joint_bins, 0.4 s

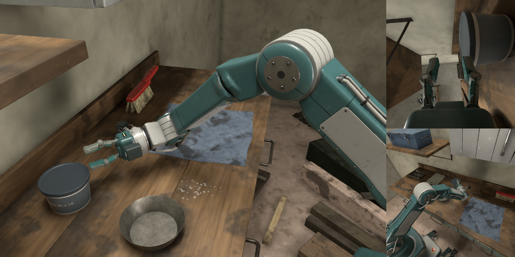R joints 15 48 87 104 71 -47, 700 9 100, 62 78 -7, -4 -5 -100, 34. Camera 263 421 523, 35 -77 -53, -92 -40 -2

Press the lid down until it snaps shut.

113 118 106 74 79 184 1
